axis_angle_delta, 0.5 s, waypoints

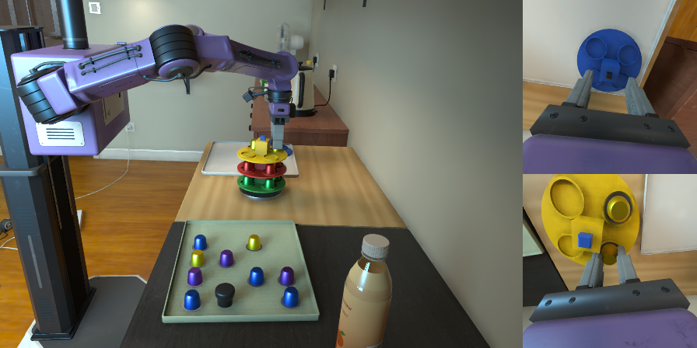R 592 -46 148, 0 0 -100, 0 100 0, 26. L 624 289 88, 0 0 -100, 7 100 0, 56. Base. Camera 457 -1099 490, 8 92 -38, 100 -7 3

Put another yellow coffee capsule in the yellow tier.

right position: 0.0 0.0 -0.2; rotation: 0.17 -0.97 -0.16 0.1; gripper: 4.3
left position: 0.0 0.0 0.0
base: 0.0 0.0 0.0
